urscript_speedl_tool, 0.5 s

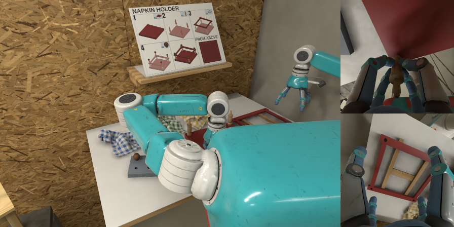R 539 444 870, -1 100 -1, -100 -1 -5, 126, tips 0 -73 123, 72 0 123, 0 72 123, -72 0 123. L 142 522 602, 1 100 -2, 69 1 73, 14, tips 0 13 122, 14 0 122, 0 -14 122, -13 0 122. Base. Camera 603, -2 49 87, 100 4 0

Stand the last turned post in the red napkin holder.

speedl(in_tool([0.000, 0.000, 0.000, 0.00, 0.00, 0.00]), a=5) # right
rq_move(0) # right
set_thumb([0.000, 0.000, 0.000]) # right
set_index([0.000, 0.000, 0.000]) # right
set_middle([0.000, 0.000, 0.000]) # right
set_ring([0.000, 0.000, 0.000]) # right
speedl(in_tool([-0.001, -0.001, 0.018, 0.00, 0.00, 0.00]), a=5) # left
rq_move(255) # left
set_thumb([0.000, 0.002, 0.005]) # left
set_index([0.001, 0.000, 0.006]) # left
set_middle([-0.002, -0.002, 0.007]) # left
set_ring([-0.002, 0.000, 0.005]) # left
set_base([0.000, 0.000, 0.000])
